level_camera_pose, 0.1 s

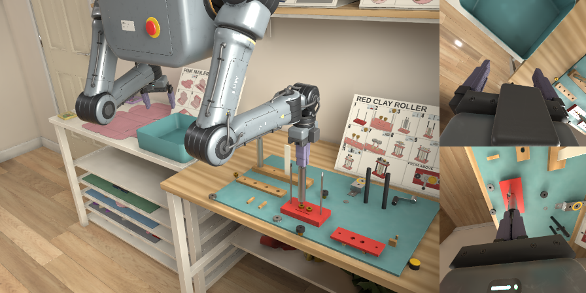R 213 584 1089, 0 100 1, 65 -1 76, 8. L -273 517 1512, 6 97 25, 98 -2 -19, 94. Base. Camera 783, -3 43 90, 100 7 0
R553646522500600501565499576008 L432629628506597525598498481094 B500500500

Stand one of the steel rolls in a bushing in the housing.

R553647522500600501565499576000
